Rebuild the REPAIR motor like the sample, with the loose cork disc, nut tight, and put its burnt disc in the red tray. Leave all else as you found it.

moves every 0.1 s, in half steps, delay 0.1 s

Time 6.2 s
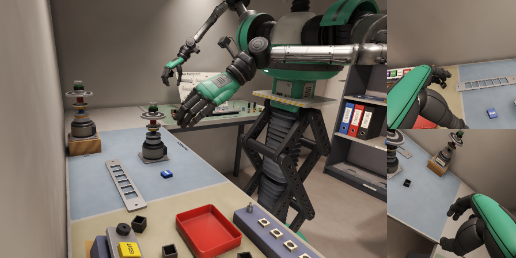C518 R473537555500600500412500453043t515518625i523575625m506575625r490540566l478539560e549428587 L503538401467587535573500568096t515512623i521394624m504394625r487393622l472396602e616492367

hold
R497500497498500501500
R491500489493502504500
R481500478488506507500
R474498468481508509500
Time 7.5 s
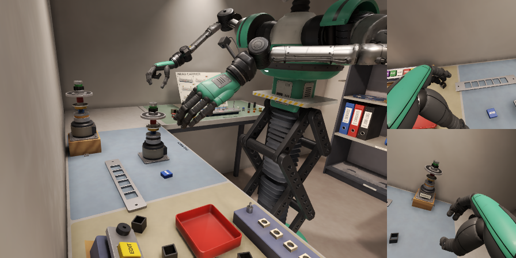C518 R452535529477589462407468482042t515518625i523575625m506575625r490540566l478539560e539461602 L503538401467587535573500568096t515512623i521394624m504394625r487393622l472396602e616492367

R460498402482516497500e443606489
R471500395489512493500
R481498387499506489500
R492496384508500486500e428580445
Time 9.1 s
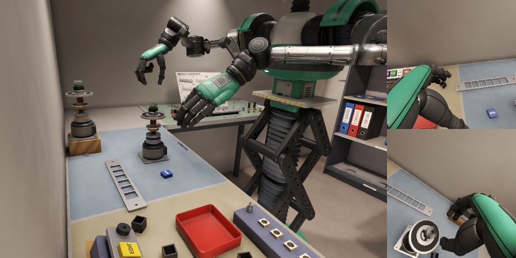C518 R462524466500600500412500453042t515518625i523575625m506575625r490540566l478539560e500490561 L503538401467588535573500568096t515512623i521394624m504394625r487393622l472396602e616492367

R500500500500500500500
hold
R500500500
Rt500502500i500499500m500499500
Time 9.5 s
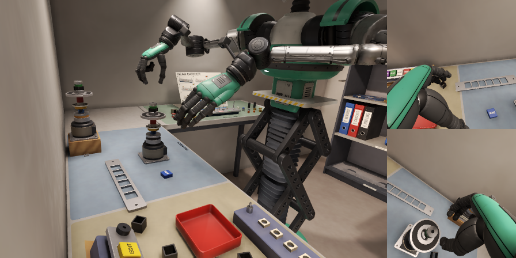C518 R462524466500600500412500453042t515518625i523575625m506575625r490540566l478539560e500490561 L503538401467588535573500568096t515512623i521394624m504394625r487393622l472396602e616492367

R500504500500508500500t500505499
R500510500500520500500t500502500
R500518500500538500500t500505499i500499500m500499500l500500499
R501526498500556500500t501511498i500495499m500495499r500500498l501500498
R501536498502576501500t500499500i500499500m500499500r500501500l501500500
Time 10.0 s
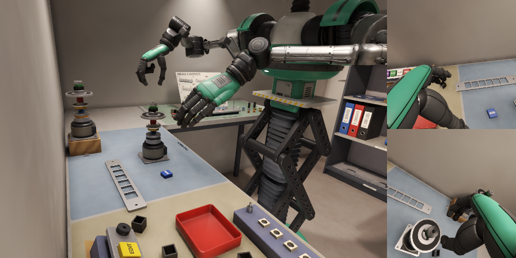C518 R462526466500600500405500470037t515523624i523574625m506574625r490540566l478539560e499492556 L503538401467588535573500568096t515512623i521394624m504394625r487393622l472396602e616492367

R501544496502592501500e488524422
R501546496502602501500r500500501l500500501e491524404
R501544496502608501500e496518401
R503536497501610498500e491476404
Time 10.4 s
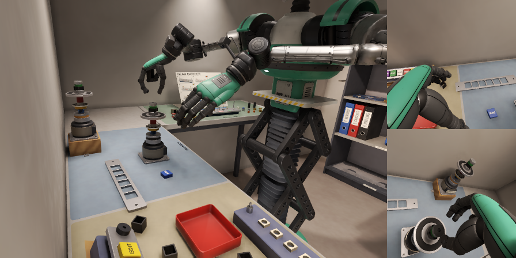C518 R463535465500600500406500533037t515521624i523573625m506573625r490540566l479539560e497497539 L503538401467588535573500568096t515512623i521394624m504394625r487393622l472396602e616492367

R502526499502610499500e487426409
R498514501502600501500e492412423
R497510503501586502500e501436430
R499508502500566500500e505464450
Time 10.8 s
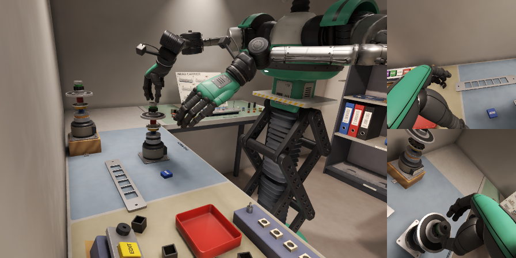C518 R463540465500600500451500587038t515520624i523573625m506573625r490540566l479539560e496484523 L503538401467588535573500568096t515512623i521394624m504394625r487393622l472396602e616492367

R500508500500548500500e506482462
R500514500500528500500e504494476
R500520500e503498488
R502518501
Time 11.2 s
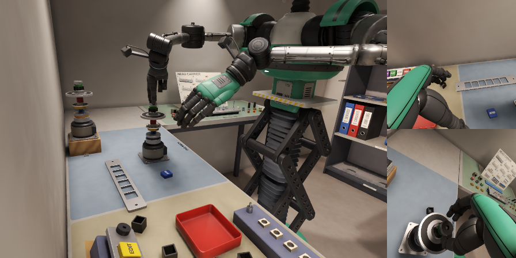C518 R462543465499600500479500598038t515520624i523573625m506573625r490540566l479539560e497481518 L503538401467588535573500568096t515512623i521394624m504394625r487393622l472396602e616492367

hold
hold
hold
R499498502t500505500i500496500m500496500
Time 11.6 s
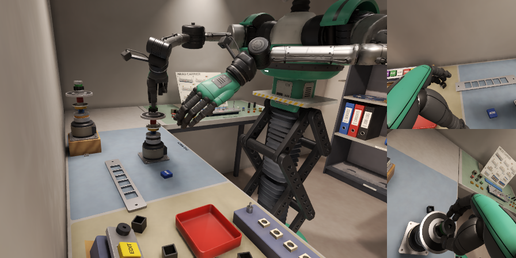C518 R463544465500600500479500598038t515520624i523573625m506573625r490540566l479539560e497482518 L503538401467588535573500568096t515512623i521394624m504394625r487393622l472396602e616492367

Re499490502
Rt500505500i500496500m500496500
R500498500t500504500i500496500m500496500
Rt500499500i500496500m500496500
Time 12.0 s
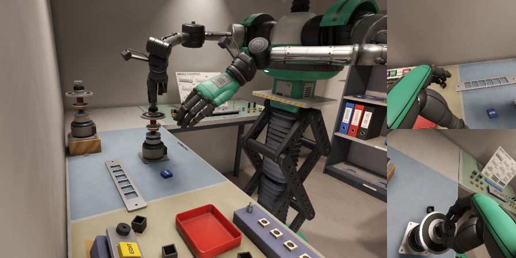C518 R463544465500600500479500598028t515525624i523568625m506568625r490540566l479539560e497480518 L503538401467587535573500568096t515512623i521394624m504394625r487393622l472396602e616492367

Ri500496500m500496500
Ri500496500m500496500
Ri500495500m500496500
Ri500498500m500501500
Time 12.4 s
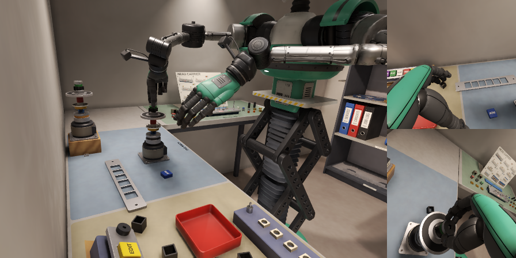C518 R462544465500600500479500598026t515523624i523564626m506564625r490540566l479539560e497480518 L503538401467588535573500568096t515512623i521394624m504394625r487393622l472396602e616492367

R501498498500496500500t501512497i500496498m500496498r500500499l500500499
R501500496500478500500t502524494i499491497m500491496r500500497l500500497e498478506
R503500497500460500500t502523493i498489496m500489495l501500497e496460514
R502498499500448500500t502519495m500490496r500500497
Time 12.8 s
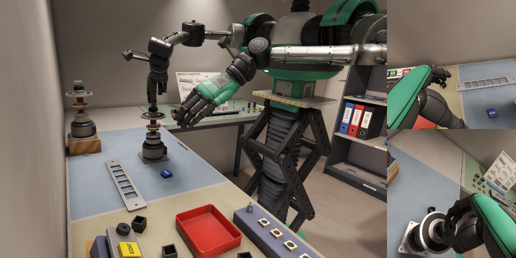C518 R463544465500600500466500594022t516528624i524564625m506564625r490540564l479539557e497476519 L503538401467587535573500568096t515512623i521394624m504394625r487393622l472396602e616492367

R502500499500444500500t501521493i498487496m500488495r500500497l501501498
R502498499500444500500t500524492i498485495m500487495r500500497l501500498
R502498499498446499500t500527490i498484494m499486494r500500497l500500498e495480540
R502498499499446498500r500500497l500500498
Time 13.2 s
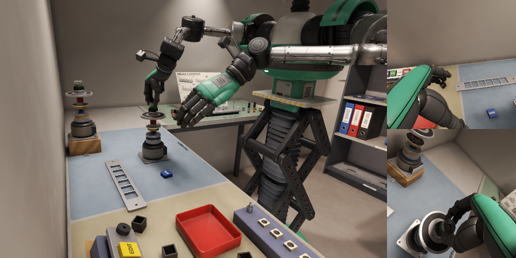C518 R463544465500600500433500574021t517528624i524564625m506564625r490540561l479540555e495472526 L503538401467588535573500568096t515512623i521394624m504394625r487393622l472396602e616492367

R502498501500444500500l500500498
R502500501500444500500r500501497l500501498
R499498502500448500500
R499498502500466500500
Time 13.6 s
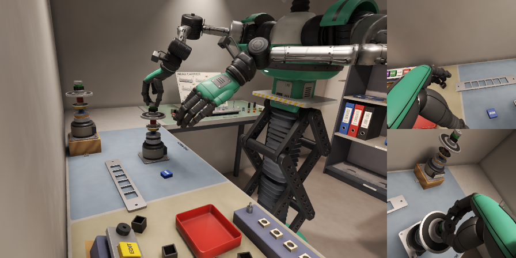C518 R463544465500600500410500544021t517528624i524564625m505563625r490540558l479540552e495470535 L503538401467587535573500568096t515512623i521394624m504394625r487393622l472396602e616492367

Rt499526490r499501499l500501499
hold
hold
Rt500514496i499492498m501493497
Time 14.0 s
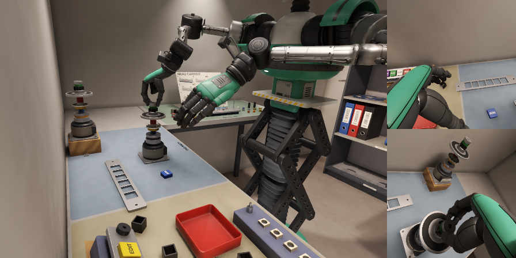C518 R463544465500600500408500538021t516528624i524564625m505563625r490541557l478541552e495470536 L503538401467588535573500568096t515512623i521394624m504394625r487393622l472396602e616492367

Rt501500500i500501500m500499500r501500500l500499500
Rt501499500m500501500
Rt500499500i500502500m499501500
Rt500499500i500502500m500502500
Rt500498500i500502500m500503500
Rt499494500i500506500m500507500r499499504l501499502
Rt499495500m501506500l501499505
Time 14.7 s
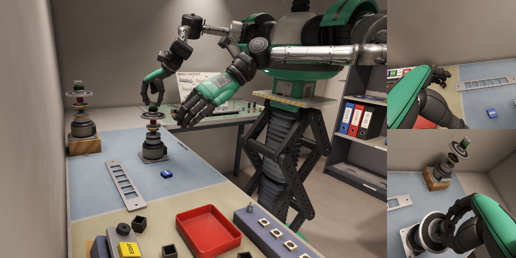C518 R463544465500600500408500539030t517523624i524569625m505568625r491541558l478540552e495470537 L503538401467587535573500568096t515512623i521394624m504394625r487393622l472396602e616492367

Rt499497500
Rm501502500r500500505
Rl500500502
Rr500500504l500500502
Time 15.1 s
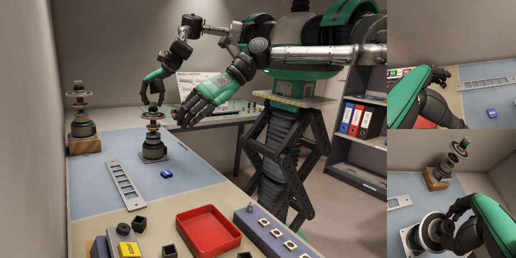C518 R463544465500600500408500539037t516520624i524573625m506573625r490540564l479539557e495470537 L503538401467587535573500568096t515512623i521394624m504394625r487393622l472396602e616492367

hold
Rl500500502
Rr500500501
Rt499502500i500498500m500498500
R501500498t499504500i500495500m500496500
Rt499504500m500496500
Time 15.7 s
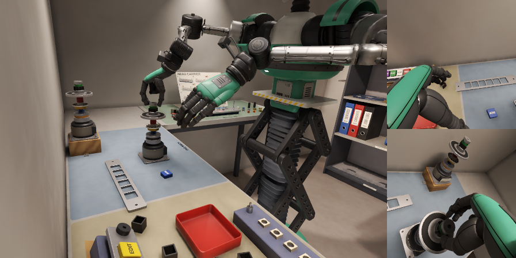C518 R463544465500600500408500539034t515522624i524571625m506571625r490540566l478539559e495470536 L503538401467588535573500568096t515512623i521394624m504394625r487393622l472396602e616492367

Rt500504500i500495500m500496500
Rt500504500i500495500m500496500
Ri500495500m500496500
Rt500504500i500498500m500496500
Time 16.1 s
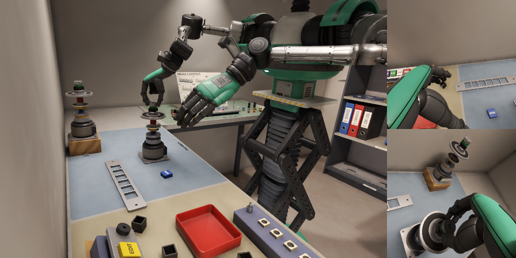C518 R462544465500600500408500539025t515526624i524565626m506566625r490540566l478539559e495470536 L503538401467588535573500568096t515512623i521394624m504394625r487393622l472396602e616492367

Rt500501500i499499500m501500500
R500500500t501514497i498493498m500494498r500500498l501500499
Rt503527491i498486496m499488495r500500497l501500497
R500500500500496500500t504535485i497482493m499483492
R502500501500478500500r500500497l501500497
R502498501500460500500t504535485i497481493m500483493r500500497l501500498
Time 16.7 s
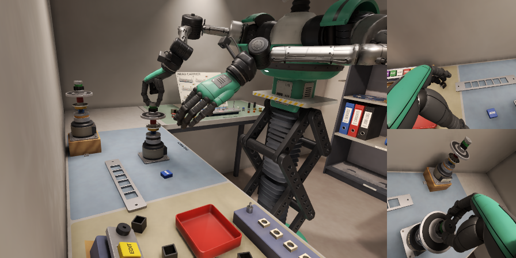C518 R463544465500600500406500534021t515529624i523564625m506564625r490540563l479539556e495470538 L503538401467587535573500568096t515512623i521394624m504394625r487393622l472396602e616492367

R502498501498448499500l500500498
R502498501498446499500t503534485i497480493r500500497l500500498
R502498501500444500500l500500498
R502500501500444500500e508496546
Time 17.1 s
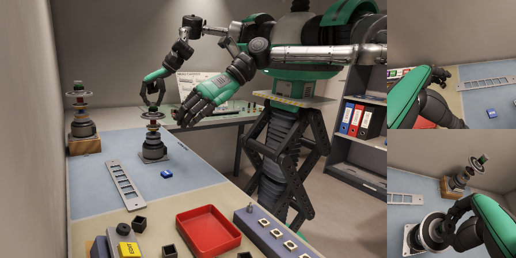C518 R463544465500600500400500497021t516529624i523565625m506565625r490540560l479539554e496470547 L503538401467588535573500568096t515512623i521394624m504394625r487393622l472396602e616492367

R502500501500444500500m499483492r500501498l500501498
R502498501498446499500
R500500500498446499500
R498498499498450499500t502534485r500501498l500501499
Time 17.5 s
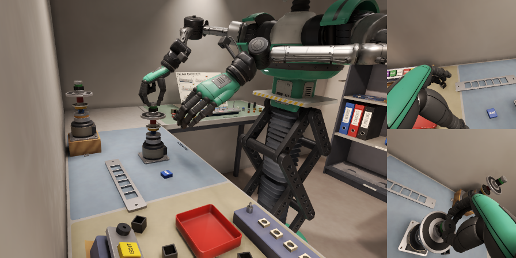C518 R463544465500600500408500460021t516529624i523565625m506564625r490541558l479540552e498470556 L503538401467588535573500568096t515512623i521394624m504394625r487393622l472396602e616492367

R498498499500466500500
hold
Rr499502499
hold
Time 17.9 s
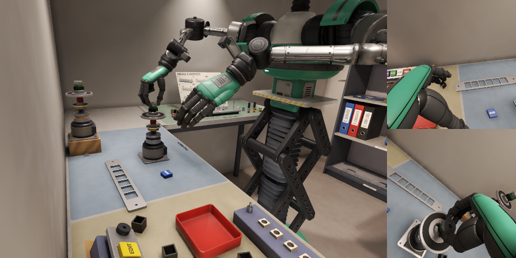C518 R463544465500600500415500447021t515529624i523564625m506564625r490542556l478541551e498470559 L503538401467587535573500568096t515512623i521394624m504394625r487393622l472396602e616492367

hold
R500500500500466500500t501529488i499483494m500486494l500501500e505492512 Le500502500
R500500500501432498500t501526491i499485496m500488495e509484519 Le500504500
R500500500501418498500t501522493i499487496m500489496
R500500500498422499500t501521493i498489496m500490496
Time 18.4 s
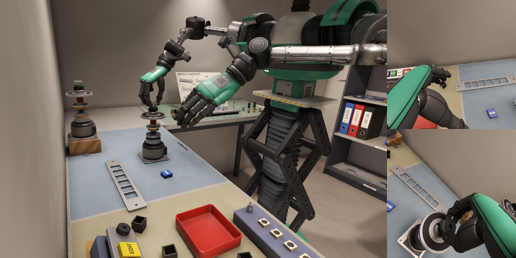C518 R463544465500600501434501425021t514528624i525564626m506565625r490543556l478542551e500468561 L503538401467587535573500568096t515512623i521394624m504394625r487393622l472396602e616492367

R500500500498426499500t501520494i498490497
R500500500499426502500t502519494i498491497m500491496e496540499
R500498500499420502500m499491497e494558492
R500498500498416499500t502518494m499492497e491564479
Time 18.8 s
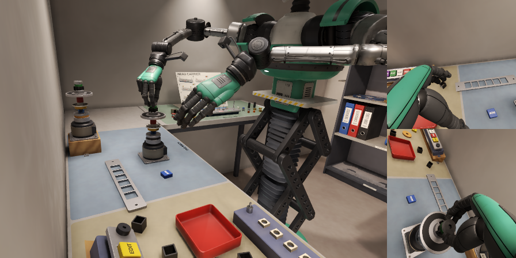C518 R462544465500600501480501402021t514528624i525563625m507564625r490543556l478542551e499475562 L503538401467587535573500568096t515512623i521394624m504394625r487393622l472396602e616492367

R500500500498408499500t502518495
R500498500500398500500
R500498500500390500500
R500498500500386500500t501517495e482514385
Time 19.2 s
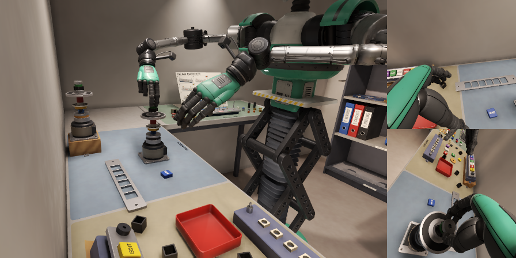C518 R462544465500600500544500410021t515528624i525564625m506564625r490543556l478542551e496484550 L503538401467588535573500568096t515512623i521394624m504394625r487393622l472396602e616492367

R500498500500386500500
R500500500502386501500e501496359
R500500500502386501500
R498498499502386501500
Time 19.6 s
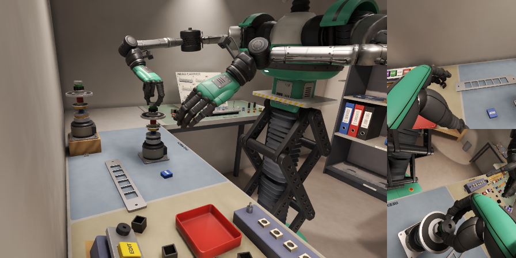C518 R462544465500600499594500467021t515528624i525564625m506565625r490543556l478542551e496484524 L503538401467588535573500568096t515512623i521394624m504394625r487393622l472396602e616492367

R500500500502388501500
R500500500504390501500e542490391
R500500500504412501500
R500498500503452503500
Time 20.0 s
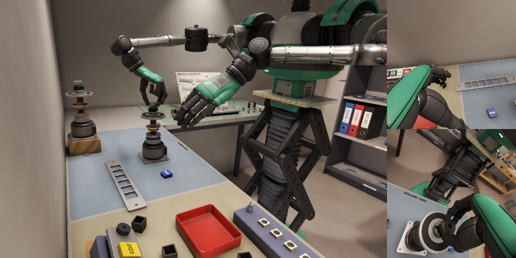C518 R463544465501600499591500541021t515528624i525564625m506564625r490543556l478542551e503483503 L503538401467588535573500568096t515512623i521394624m504394625r487393622l472396602e616492367

hold
hold
hold
R500500500502502501500t500513497i498493498m500494498
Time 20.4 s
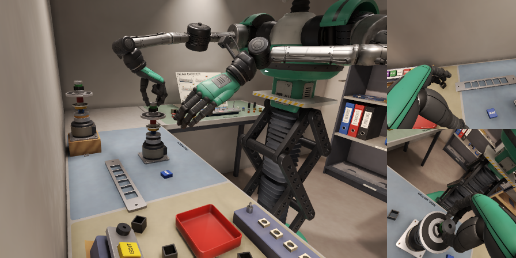C518 R463544465500600499585500552021t515528624i525564625m506564625r490543556l478542551e503483503 L503538401467588535573500568096t515512623i521394624m504394625r487393622l472396602e616492367

R500500500502506501500t500504499i499498499m500498499
R500500500500516500500t500499500i500501500m500501500
R500500500500532500500t500499500m500501500
R499500502500564500500t500498500i500502500m500502500
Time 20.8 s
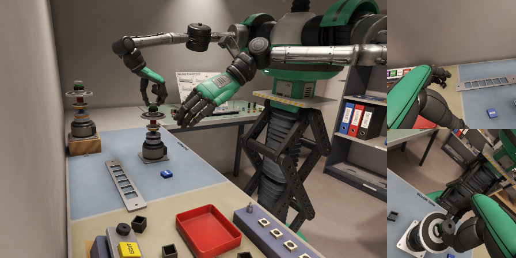C518 R463544465500600500589500545024t515526624i525566625m506566625r490543556l478542551e502483504 L503538401467587535573500568096t515512623i521394624m504394625r487393622l472396602e616492367

R499500502502596501500t501498500i500502500m500502500e468490580
R498498501500614500500t501495500i500506500m500505500r500499501l500499501
R499496502500616500500t500496500r500499502l500500503
R501496502498616499500t500498500i499504500r500498506l500499504e479482646
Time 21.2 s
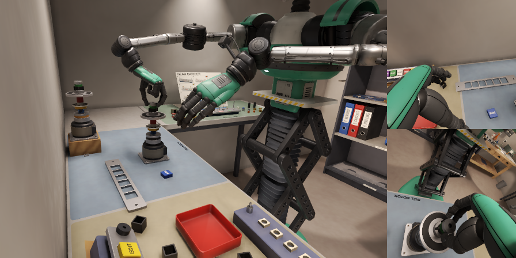C518 R462544465499600501598501482032t516523624i525570626m506569625r490542556l478542552e496481524 L503538401467587536573500568096t515512623i521394624m504394625r487393622l472396602e616492367

R501496502498618499500i499501500m500502500r500499504l501498506
R502498501498618499500r500499507l501498503
R502498501498616499500l501500502e517470621
R502498501498612499500r500499503l500500502
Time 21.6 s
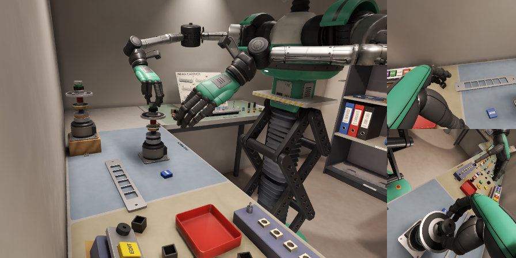C518 R462544465500600501555501416035t515522624i524572626m506572625r490541563l478540557e496477550 L503538401467587536573500568096t515512623i521394624m504394625r487393622l472396602e616492367

R502498501499606502500r500500502
R504500499499592502500
R502498499499576502500e513448520
R502500499498566499500l501499501
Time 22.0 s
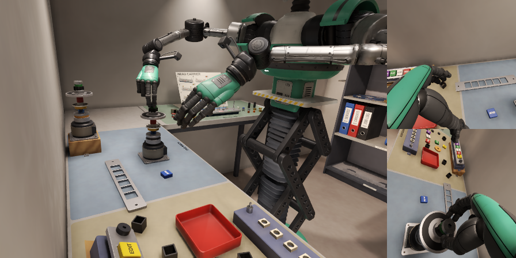C518 R462544465500600501489501401036t515522624i524572626m506572625r490540566l478540559e499468560 L503538401467587535573500568096t515512623i521394624m504394625r487393622l472396602e616492367

R502500501500562500500
R502498501501564498500e505470497
R500498500500564500500e499502498
R500500500500566500500e495532505
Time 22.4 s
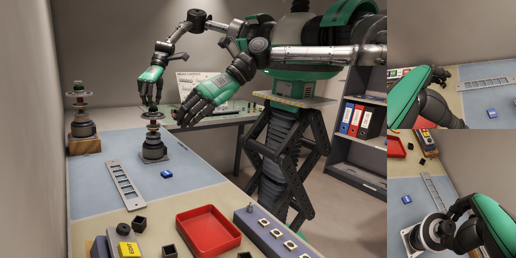C518 R463544465501600500448501415036t515522624i524572626m506572625r490540566l479539560e500462559 L503538401467587535573500568096t515512623i521394624m504394625r487393622l472396602e616492367

R498500499500574500500e491538495
R498500499500594500500
R496498499501610502500
R499498498501616502500
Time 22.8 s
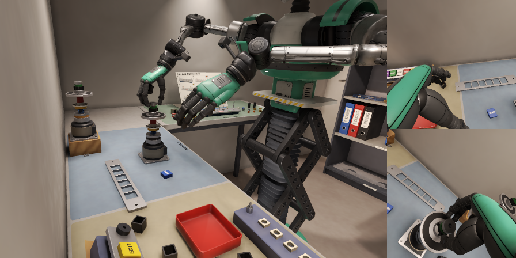C518 R463544465501600500415501448036t515522624i524572626m506572625r490540566l479539560e498467558 L503538401467588535573500568096t515512623i521394624m504394625r487393622l472396602e616492367

R499498498502618501500e483502402
R500500500502618501500
R500500500502618501500e495506395
R502502501502616499500e502512395
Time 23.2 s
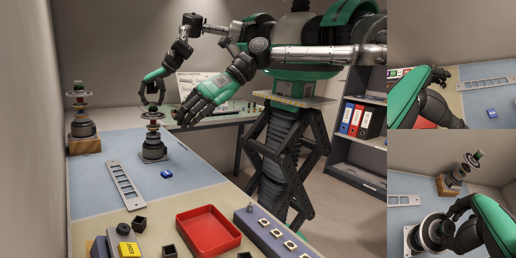C518 R462544465500600499407500536036t515522624i524572626m506572625r490540566l479539560e495469535 L503538401467587535573500568096t515512623i521394624m504394625r487393622l472396602e616492367

R502500499502596499500
R502500499502554499500
R502500501
hold
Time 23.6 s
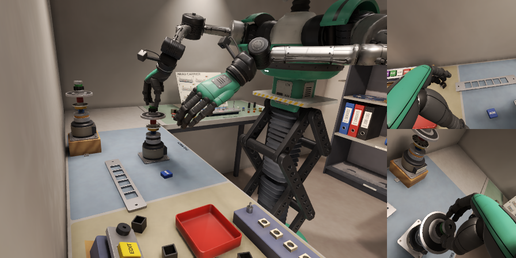C518 R462544465500600500438500579035t515522624i524572626m506572625r490540566l479539560e496471524 L503538401467587536573500568096t515512623i521394624m504394625r487393622l472396602e616492367

hold
hold
hold
Rt500505500i500494500m501495500
